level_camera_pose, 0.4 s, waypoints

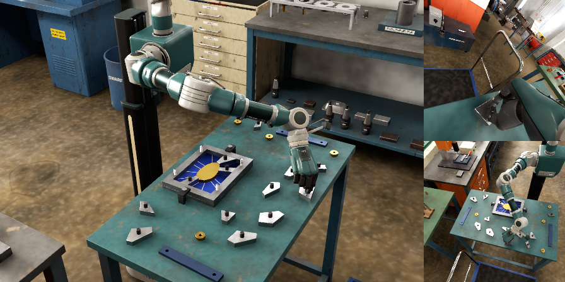R 279 960 1226, 0 100 0, 22 0 -98, 2, tips 15 33 124, 16 57 126, 6 43 68, -10 40 60, -21 39 54. Base. Camera 993, -1 53 85, 100 3 0
R570740556500600500522500402002t500500500i500500500m500500500r500500500l500500500 B500500500

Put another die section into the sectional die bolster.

R570739557500600500522500402000t501511497i502487495m500501496r499502497l500501498
